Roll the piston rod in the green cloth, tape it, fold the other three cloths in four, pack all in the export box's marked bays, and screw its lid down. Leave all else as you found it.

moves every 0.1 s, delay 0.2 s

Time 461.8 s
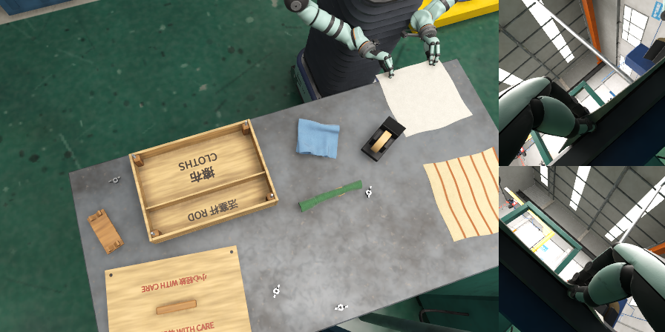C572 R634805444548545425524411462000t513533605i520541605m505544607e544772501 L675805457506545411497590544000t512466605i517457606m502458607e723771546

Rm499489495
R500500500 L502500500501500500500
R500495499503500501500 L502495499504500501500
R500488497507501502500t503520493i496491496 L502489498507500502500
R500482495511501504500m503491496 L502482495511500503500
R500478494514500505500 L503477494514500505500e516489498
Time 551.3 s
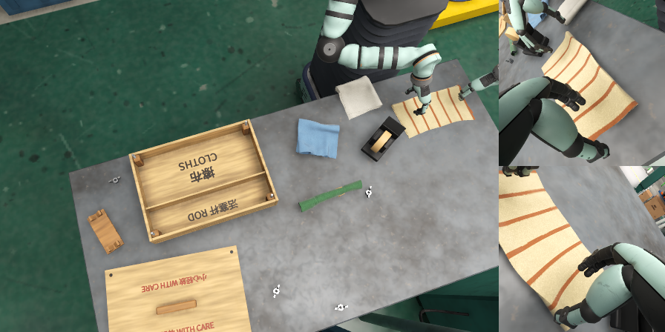C572 R646792408490598519546521414059t513503605i518575605m504576606e567755437 L699792418519598508591480537059t513497605i518425606m504425605e733757489

R500513500 L500512500
R500514500 L500514500e492507502
R500513500499500500500 L500513500
R500509500 L500509500
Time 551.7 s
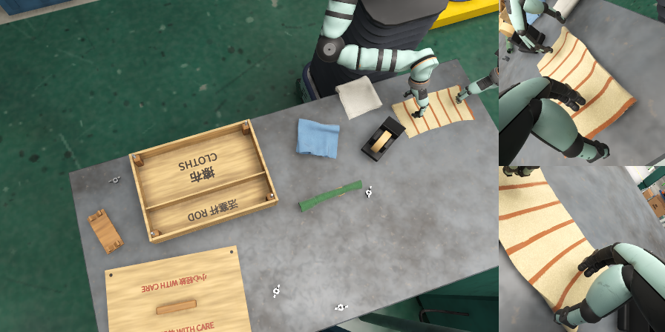C572 R646799408490598519546521414059t513503605i518575605m504576606e567757439 L699799418519598508591480537059t513497605i518425606m504425605e730759490

R499505501 L500505500
R499502501
hold
hold
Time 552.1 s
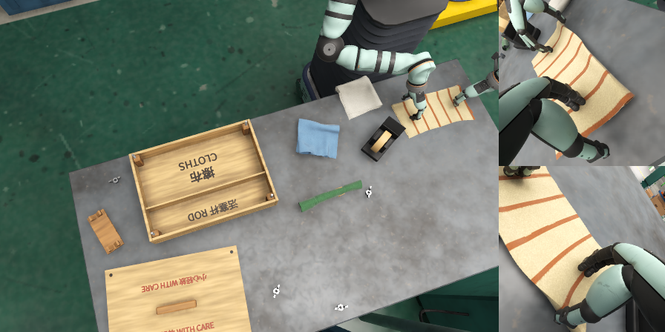C572 R646801408490598518546520414059t513503605i518575605m504576605e567758440 L699801417519598508591480537059t513497605i518425606m504425605e729760490

L500499501
Rm499500500
hold
L500500501
hold
Li501499499
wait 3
R502499504 L502499504500500500500
R504499507i500501500 L504499507i500499501
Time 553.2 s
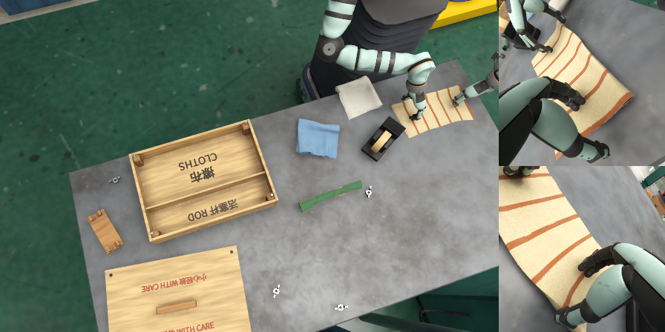C572 R646801408490598518546520414059t513503605i518575605m503576605e567758440 L699801417519598508591480537060t513497604i518424605m504425605e729760490

R507499511 L507500511499500501500i500500501m499499501
R509499514m501500500 L509500514499500502500
R509499515 L510500515499500502500
R509499514 L510500515500500502500i500501500
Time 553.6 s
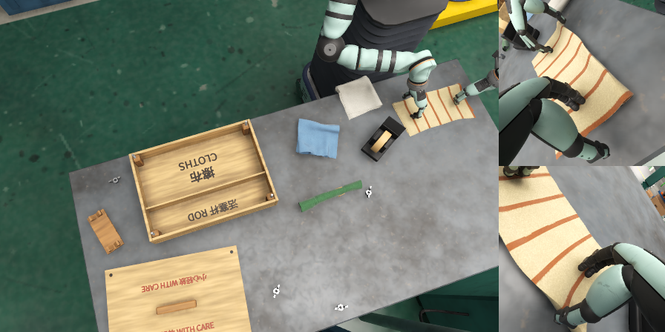C572 R648801411490598518546520414059t513503605i518576605m503576605e569759441 L701801421517598507591482537061t513497604i518423605m503424605e732761495

R509499514 L510501515500500503500m500501500
R509499514 L511501514499500504500
R509499514 L510501514498500505500m501501500
R509499515 L510502515497500507500
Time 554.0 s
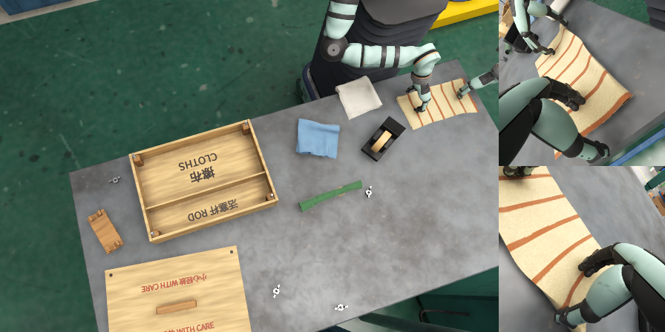C572 R652801417490598518546520414060t513503605i518576605m504576605e572762443 L705802427513599505592486537060t513497604i518424605m503424605e735763502

R509499515 L510503515496500509500
R509499514 L511503515496500510500
R508499514 L511503515496500511500e498507521
R508499514 L510504515496500512500
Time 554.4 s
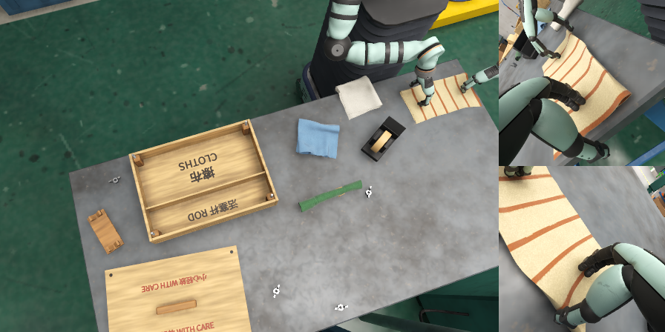C572 R656801423490598518546520414060t513503605i518576605m504576605e576764445 L709803433501600500593499538060t513497604i518424605m503424605e737765512

R508499514 L510504515495500512500
R508499513 L510504514495500512500
R506499510 L507503510497500509500
R504499507 L504501506498500505500
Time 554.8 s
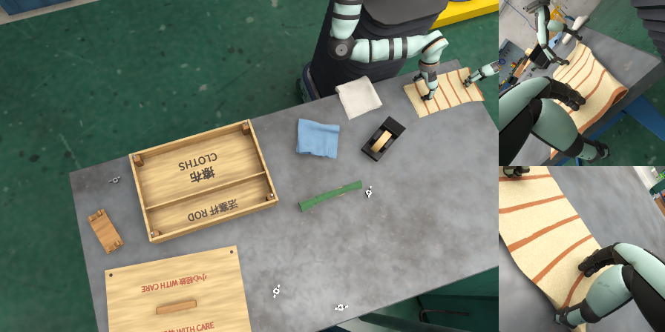C572 R660801429490598518546520414060t513503605i518576605m504576605e580766447 L713805439483598492591519537060t513497604i518424605m504424605e736767521

L501500503499500502500
Lm500502501
L499499501
hold
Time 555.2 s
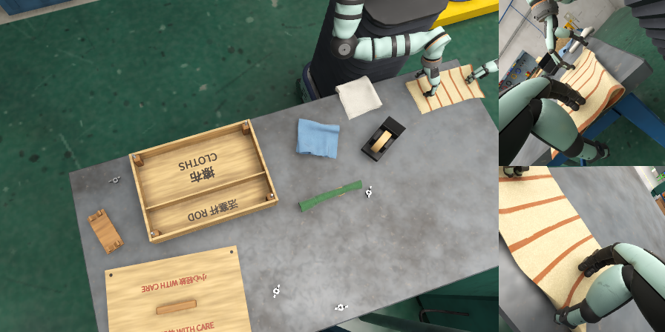C572 R661801431490598518546520414060t513503605i518576605m504576605e581766448 L715806441476596490589526536060t513497604i518424605m504424605e736768523

Rm499500500
Lm500502500
hold
R499499500i500499500 Lm500502499
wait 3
R499493501 L499499500499500502500
R499485500 L499499500499500504500
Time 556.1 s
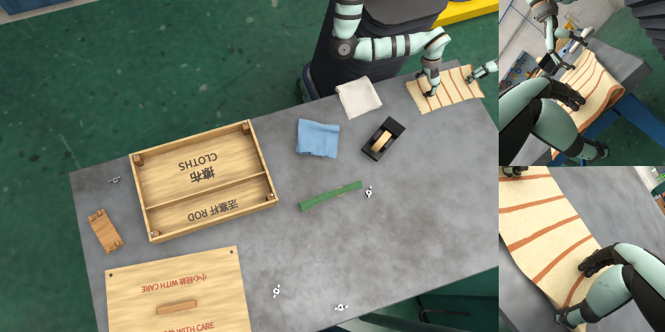C572 R661801431490598518546520414059t513503605i518575605m503575605e581766448 L715806441476596490589526537060t513497604i518424605m503424605e736768523

R498477499500499500500i500501500m501500500 L499498501498500507500
R495472499e500495493 L500498501496500510500
R488474496499497499500 L499499501495500512500m500499500
R482480493498495499500 L497501500494500513500
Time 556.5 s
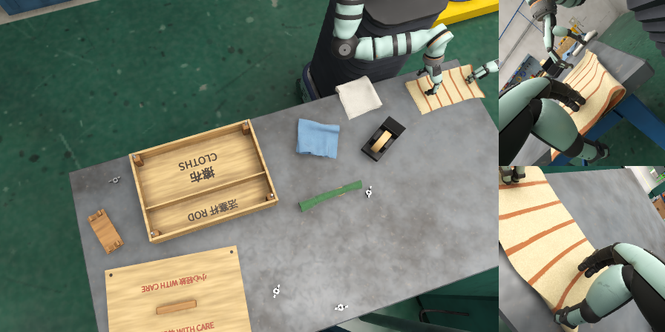C572 R661794431490598518547520414059t513503605i518575605m503576605e581765446 L715806441468594487587535536059t513497604i518424605m503425605e735768523

R479483490498494499500 L497502500494500514500
R477484489498493498500 L497503500494500514500
R477485490498493498500 L497503499494500514500
R477486490498493499500 L497503500494500514500
